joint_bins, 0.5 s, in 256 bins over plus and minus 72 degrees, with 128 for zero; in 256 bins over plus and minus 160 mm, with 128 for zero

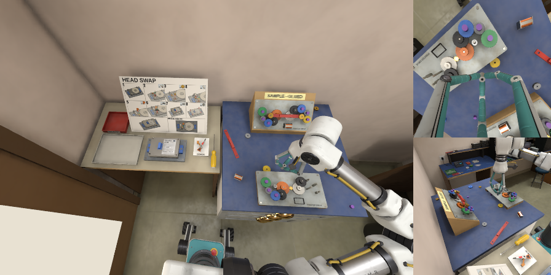R joints 122 67 -86 125 111 -105 34, 490 -296 90, 1 0 -100, 89 46 1, 10, tips 0 -11 199, 10 6 199, -9 6 199. Torso joints 220. Base. Camera 191 0 828, 47 7 -88, 13 -99 -1

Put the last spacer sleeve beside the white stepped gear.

129 152 135 131 130 115 102 0 128 128 128 128 128 128 128 128 128 128 128 128 128
